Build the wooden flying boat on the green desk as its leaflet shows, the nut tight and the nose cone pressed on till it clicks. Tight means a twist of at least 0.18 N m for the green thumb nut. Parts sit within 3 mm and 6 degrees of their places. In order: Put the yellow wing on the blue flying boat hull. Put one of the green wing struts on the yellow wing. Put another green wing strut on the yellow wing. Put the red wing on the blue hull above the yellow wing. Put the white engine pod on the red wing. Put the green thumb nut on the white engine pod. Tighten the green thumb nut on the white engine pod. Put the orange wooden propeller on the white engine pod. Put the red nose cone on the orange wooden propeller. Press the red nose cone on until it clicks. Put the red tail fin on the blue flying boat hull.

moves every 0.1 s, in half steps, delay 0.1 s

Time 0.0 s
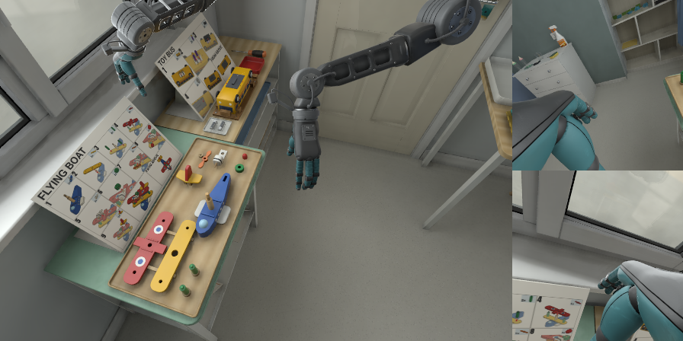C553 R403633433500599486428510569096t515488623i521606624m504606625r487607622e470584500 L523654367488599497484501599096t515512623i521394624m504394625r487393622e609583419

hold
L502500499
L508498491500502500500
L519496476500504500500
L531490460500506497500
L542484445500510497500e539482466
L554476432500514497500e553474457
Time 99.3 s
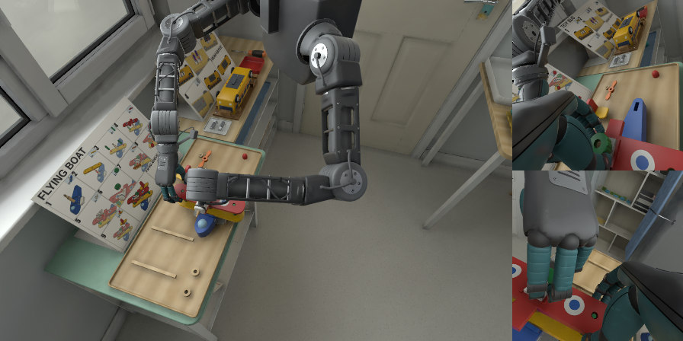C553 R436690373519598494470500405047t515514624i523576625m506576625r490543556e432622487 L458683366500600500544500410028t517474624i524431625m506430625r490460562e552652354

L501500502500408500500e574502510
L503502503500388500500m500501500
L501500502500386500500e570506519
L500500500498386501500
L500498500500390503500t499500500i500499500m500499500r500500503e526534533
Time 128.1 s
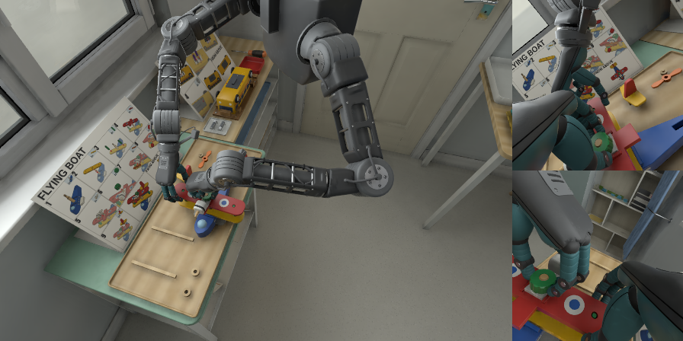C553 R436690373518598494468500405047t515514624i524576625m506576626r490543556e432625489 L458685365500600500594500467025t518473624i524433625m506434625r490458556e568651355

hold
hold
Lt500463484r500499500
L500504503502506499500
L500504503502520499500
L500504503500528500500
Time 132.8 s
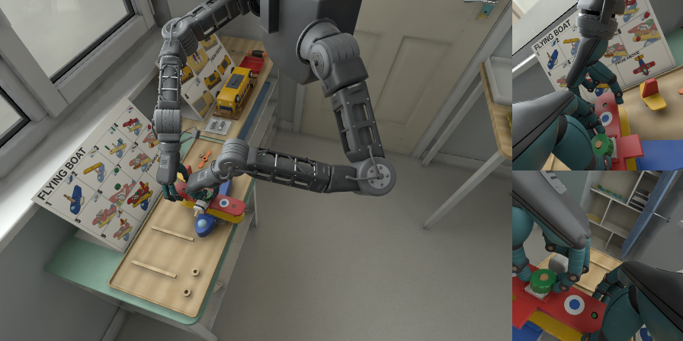C553 R437690374518598493466500406047t515514625i524576625m506576625r490543556e432627489 L457685366500600500600500499029t515477624i524433625m506432626r490460566e570651356

Lt503465487i498515495m499516493r500500497
Lt504461484i498518494m499518492r500500497
Lt504462484m499518492r500500497
L500502500500502500500i497518494r500500497
L498506501500506500500r500500497
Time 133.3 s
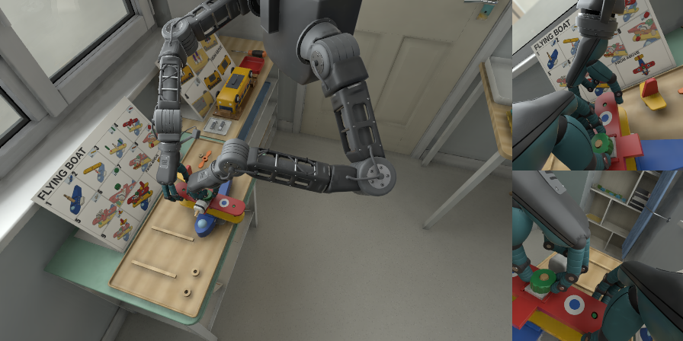C553 R437690374518598493466500406047t515514625i524576625m506576625r490543556e432627489 L458685366500600500600500499025t515474624i525434625m506434625r490460562e570651356

L500506500500520500500r500499497
L500506500500534500500
L500506500500542500500r500499498
L500506500500542500500
L500504500502532499500m500517493r500499498
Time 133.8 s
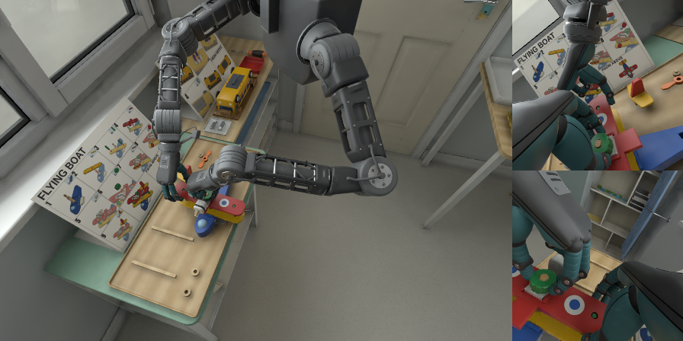C553 R437690374518598493466500406047t515514625i524576625m506576625r490543556e432627489 L458685366500600500597500476025t516474624i524434625m505434624r490459558e570649355

L500504500502522499500
hold
hold
hold
L500506500499532498500e482508500
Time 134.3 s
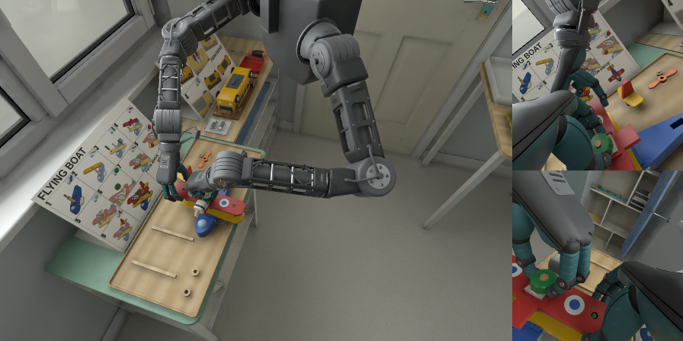C553 R437690374518598493466500406047t515514625i524576625m506576625r490543556e432627489 L458685366500600500593500463025t516474624i524434625m505434625r490458556e568648354

L500506500499558498500
L498506501500560500500
L501504502500540500500
L501504502500520500500
hold
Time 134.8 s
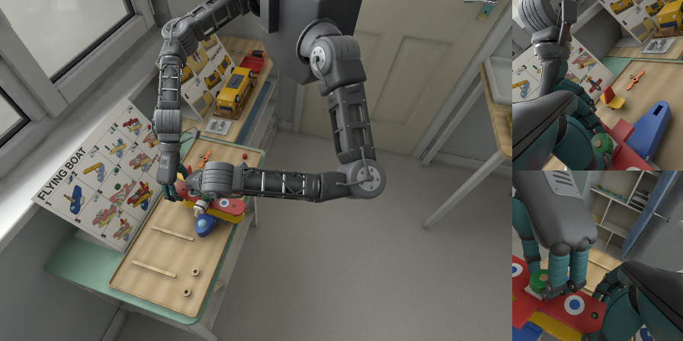C553 R437690374518598493466500406047t515514625i524576625m506576625r490543556e432627489 L458685366500600499575500433024t516473624i524434625m505434625r490458556e562649353

hold
R500500500 L501506502502522499500t502463484i497519493r500499500
L501506502502540499500
R499500498500498500500 L500504500500548497500
L500504500499542498500
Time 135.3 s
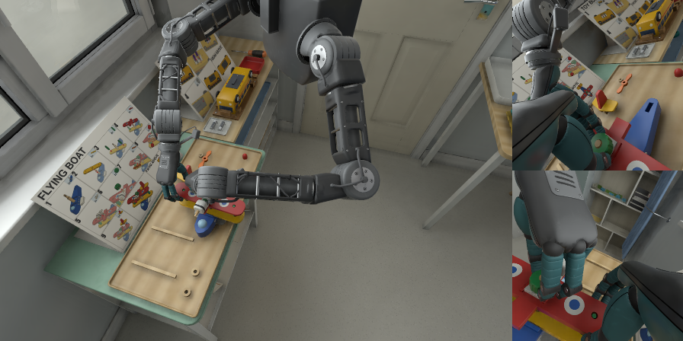C553 R437690373518598493466500406047t515514625i524576625m506576625r490543556e432627489 L458685366500600500562500421025t516473624i523434625m505434625r490457556e558650353

L500504500500532500500
L501504502500520500500
L501504502500510500500
hold
Lt500463484
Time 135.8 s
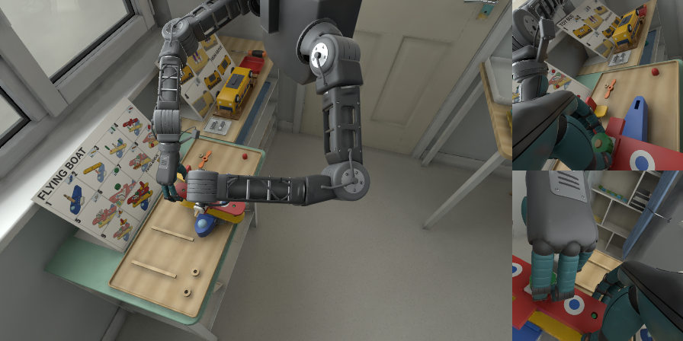C553 R436690373518598494467500406047t515514625i524576625m506576625r490543556e432627489 L457685366500600500545500411025t517473624i523433625m505434625r490457556e552650352

L501504502500502497500
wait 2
Rt500514498i499493499m500493499
L501504502500500500500t499480494i499510497m501509497
L501502502500496500500t501500500i500501500m500501500
L501500502500492500500t500502500i500498500m500498500
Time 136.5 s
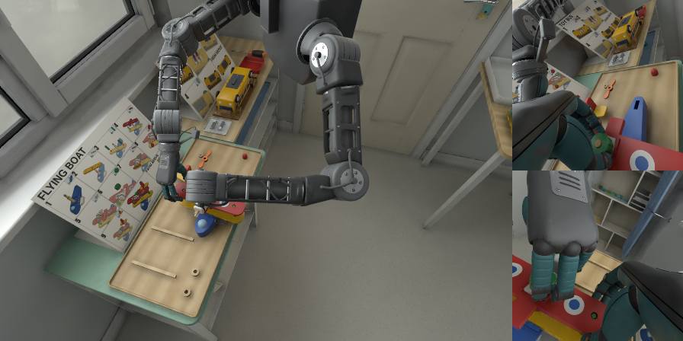C553 R436690373518598494467500406047t515514625i524576625m506576626r490543556e432627489 L457685366500600500545500411025t517474624i523433625m505434625r490457556e552650352

L501500502500488500500t500504500i500496500m499496500
Rt500515498 L502500499500470500500t499504500i500494500m500494500r500501502
L500500500500442500500i500496500m501495500r500502506
L500502500500420500500t499501500i500499500m501498500r500503507
Rt500514498 L501500502500412500500t499499500r500502506
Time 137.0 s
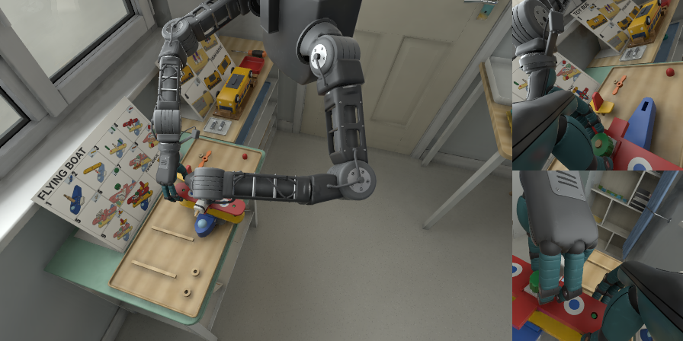C553 R436690373518598493467500406047t515514625i524576625m506576626r490543556e432627489 L457685366501600500564499423037t516479624i523427625m505428625r490458559e558649352

L500500500498410501500r500501504
L498498501498410501500e542502511
L498498501500424503500
Rt500515498m500493498 L498498501501448502500
L500500500501474502500r500500501
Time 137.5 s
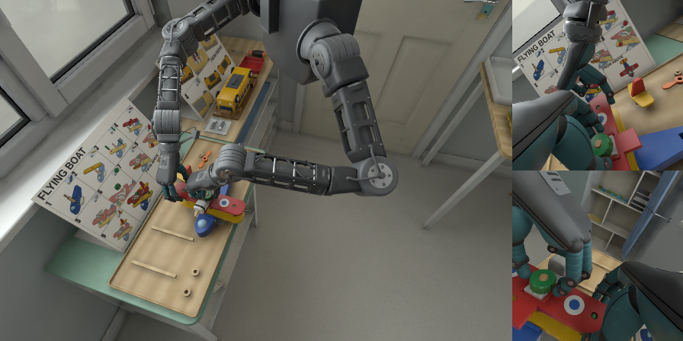C553 R436690373518598493467500406047t515514625i524576625m506576626r490543556e432627489 L458685366501600500599499486036t515479624i523428625m506428625r490460565e570648354

L499500498500490500500
L500500500
L500500500
Lt500495500i500505500m501505500
hold
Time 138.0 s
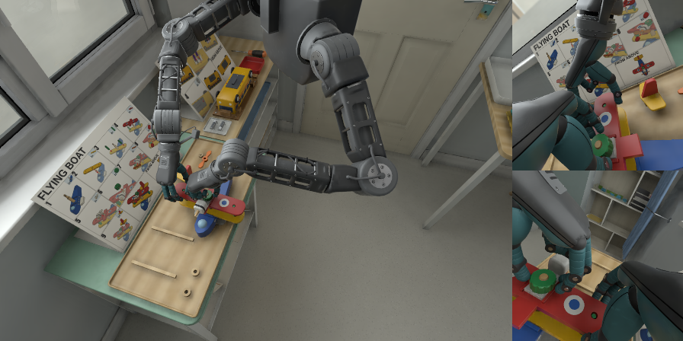C553 R436690373518598493467500406047t515514625i524576625m506576625r490543556e432627489 L458685366500600500600500498036t515479624i523428625m506428625r490460566e570650355

Lt500495500i500505500m500505500
Lt500501500i500505500m499500500
Lt501486497i499506499m499506498r500499499
Lt502471490i498512496m500513495r500500497
Lt503469488i498513495m500514494
Lt502473491m500512496r500500497
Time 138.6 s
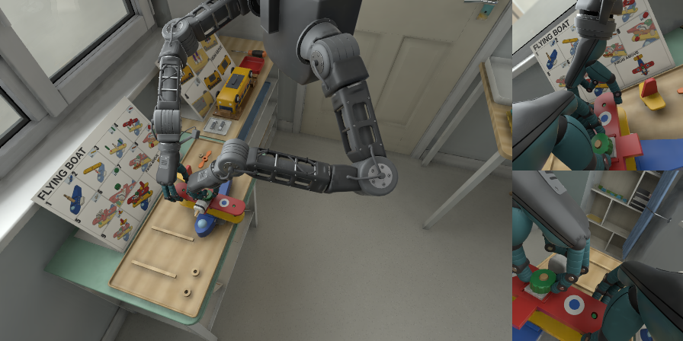C553 R437690373518598493467500406047t515514625i524576625m506576625r490543556e432627489 L458685366501600500600499498026t515474624i523433625m506433625r490460564e570650355

Lt502472490i499514496m500514495r500500497
L500504500500502500500t502471490i498515496r500500497
L500506500500514500500t502469488i498516495m500515494r500500497
L500506503500530500500t503465486i498517494m499516493r500499497
L500504503500542500500t503462483i498519493m499518492r500499497
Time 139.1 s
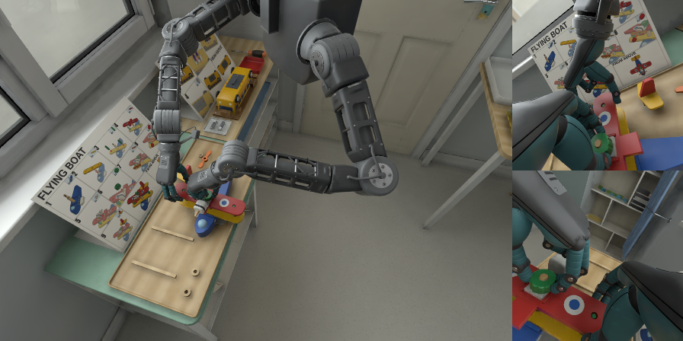C553 R436690373518598494467500406047t515514625i524576625m506576625r490543556e432627489 L458685366500600500600500493025t517474624i524434625m506433625r490460560e570649355

L501504504500544500500
L501504504500538500500t500462483m500517493r500499498
L501504504502526499500
L501504504502516499500
Lt497463483r500499499
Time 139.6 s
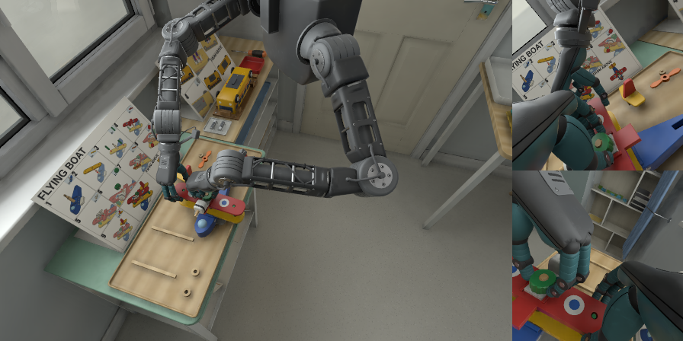C553 R436690373518598494467500406047t515514625i524576625m506576625r490543556e432627489 L458685366500600500594500465024t520473624i524433625m506434624r490458556e568646353

hold
Rt499516498
hold
Lt498471489i497515495m500513495
L500502503500496500500t498490498i499505499m500505499
L498500501500488500500t500501500i500499500m500499500
L500500500500484500500t500503500i500496500m500497500
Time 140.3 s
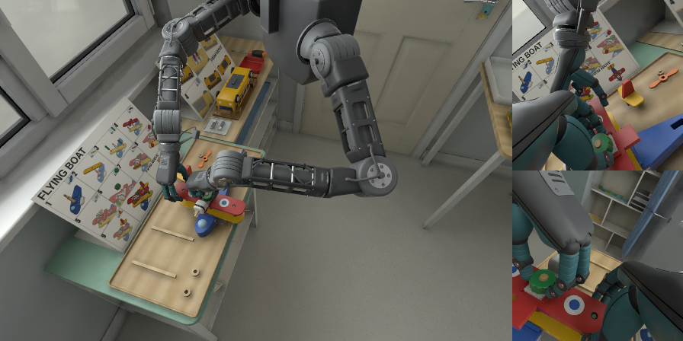C553 R437690373518598493467500406047t515514625i524576625m506576625r490543556e432627489 L458685366500600500594500466026t519474624i525433625m506434625r490457555e568646353

L500500500500484500500t501504500i500495500m500495500
L500500500500484500500t498513500i499486500m500486500r500502505
L500496500500484500500t497511500i499490500m500489500r500501505
L500480500500488500500t496506500i499495500m500494500r500501505
L500460500r500501506
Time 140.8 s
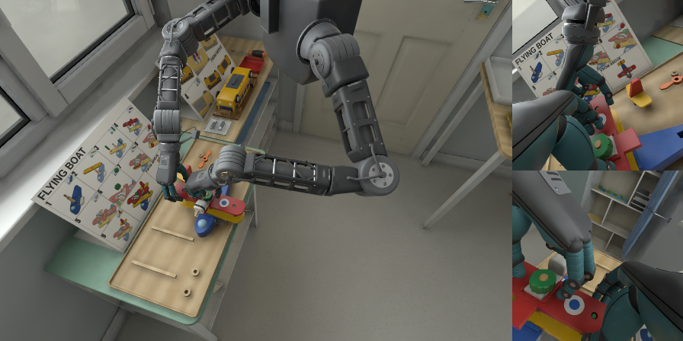C553 R437690373518598493467500406047t515514625i524576625m506576625r490543556e432627489 L458685366500600500598499479051t517487624i524420625m506420625r490459560e569647353

L500448500
L500452500t499499500
L500468500r500500502
Lr500500501
hold
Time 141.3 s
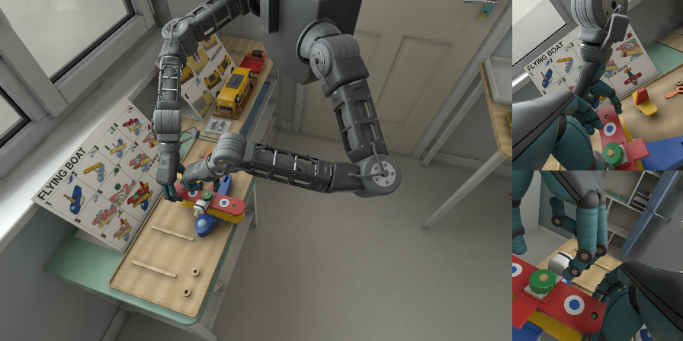C553 R436690373518598494467500406047t515514625i524576625m506576625r490543556e432627489 L458674366500600500598500480050t515486624i524421625m506420625r490460566e568644351

hold
Lt500501500i500498500m500501500
Lt500506501i498492502m500510497
Lt500515501i495483501m499528479
Lt500522499i493480499m500533460
Lt500519498i494483497m501521461
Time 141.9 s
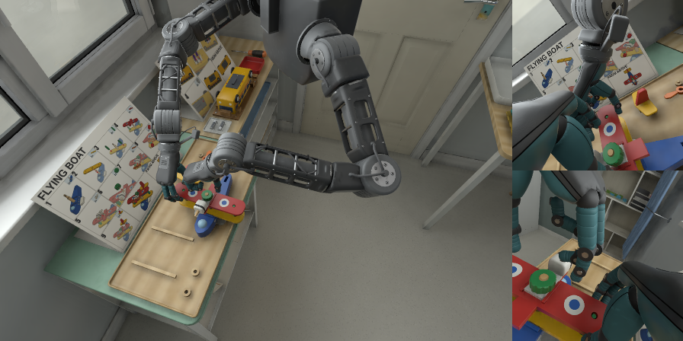C553 R437690373518598494467500406047t515514625i524576625m506576625r490543556e432627489 L458674366500600500598500480057t515497626i520407627m505443611r490460566e568644351

Li496491497m501508476
Lm500501489
Lm500501494
Lt500501500m500500496
hold
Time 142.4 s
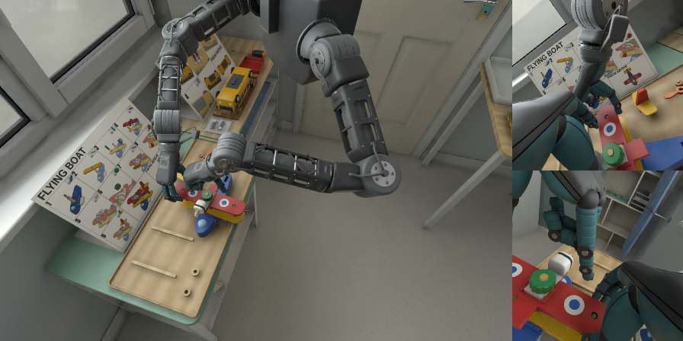C553 R437690373518598494467500406047t515514625i524576625m506576625r490543556e432627489 L458675366500600500598500480069t515512623i515399625m506457576r490460566e568644351

hold
Rt500508499i500497499m500496499
Rt499500500i500499500m500499500
Rt500498500i500502500m500502500
Rt500496500i500504500m500504500
Rt500492500i500510500m500510500r500499502
Rt500494500i500508500r500499505
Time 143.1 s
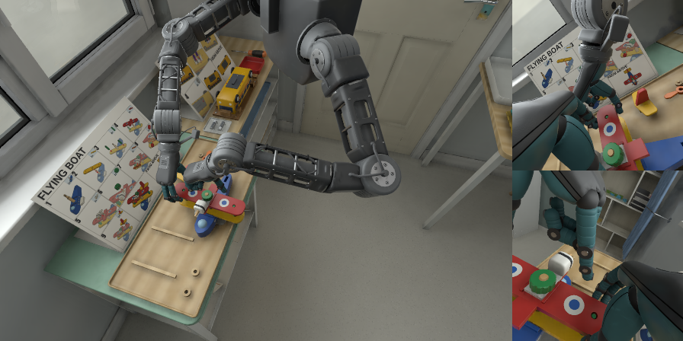C553 R436690373518598494467500406054t515510625i524580625m506579626r490543556e432627489 L458675366500600500598500480070t515512623i515399625m506457574r490460566e568644351

Rt500498500r500499505
Rm500501500r500499506
Rr500499505
Rt500501500r500499504
hold
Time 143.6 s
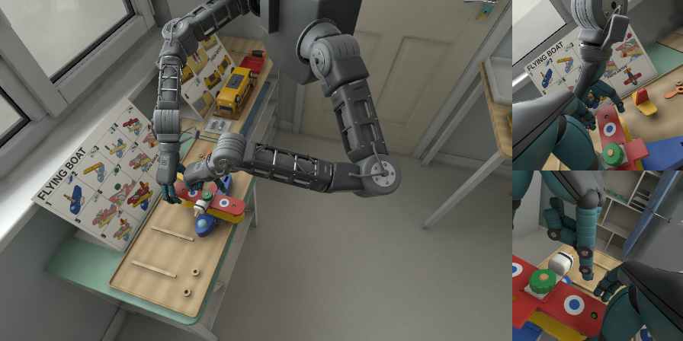C553 R436690373518598494467500406065t515507625i524586625m506586626r490541564e432627489 L458675366500600500598500480070t515512623i515399625m506457574r490460566e568644351

R500498500
R500490500 L498506510497500500500t500487501i500511500
R496476501 L494514529490498501500
R485462507497496503500 L489528560481496503500t500488501i500510500
R470450518494492508500 L483542587471494504500t500489500i500510500
R455446528489488515500t500511500i500489500m500489500 L480550605466492503500t500488500i500512500
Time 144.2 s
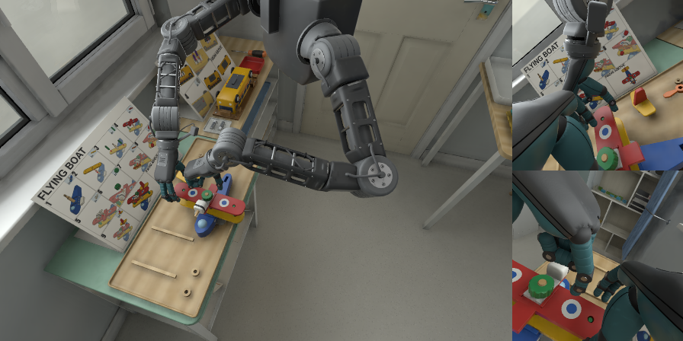C553 R436686374518598493468499405064t515507625i524586625m506586626r490540566e431625490 L457677371500600493598499482051t515499624i515410625m506457574r490460566e567646352

R447446533486486520500t500509500i500495500m500495499 L476552613463492506500t500489500i500511500
R442452534484482522500t500502500i500497500m500497500 L475552612463492506500t500490500i500511500
R444454536481482521500t500503500i500496500m500496500 L477554610461492504500t500490500i500505500
R450460530484484519500 L478552609461492504500t500496500
R461468526488488513500 L477554610460492506500t501493499i501512498m500500499r500500499
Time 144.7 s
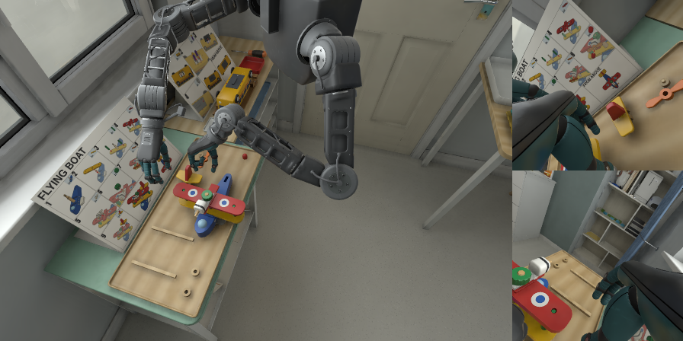C553 R422673381503598482482483403051t515514625i524580625m506579626r490540566e423621503 L451690397498593463599497489026t515483625i515426626m506457574r490460566e551665365

R476480515492492509500t501510499i499495500m500495499 L478554609461492504500t500497500i500503500m501500500r500500501
Rt502522495i499489498m500489497r500500497 L478554606461492504500t501490498i501510498m500500499r500500499
Rt500499500i500501500m500501500r500500501 L482550589469494503500t499500500i499496500m500500501r500500501
L489546557479498503500t500502500
R500500497i501506501r500500502 L495534525490500501500
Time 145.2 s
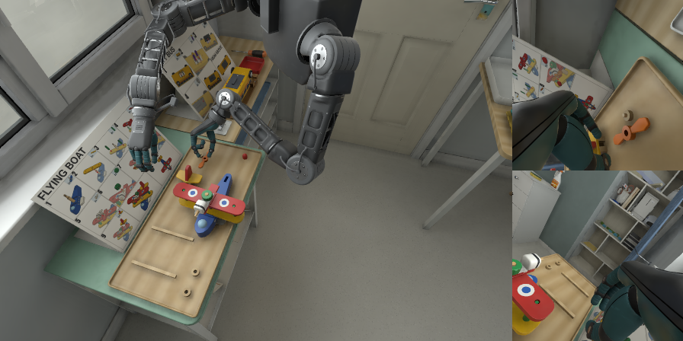C553 R416668384497597476489476403024t516530622i523569624m506569624r490540564e421620509 L446703422498577436600499496013t516474624i516434624m506457574r490460566e534679388

L500518506
hold
hold
hold
hold
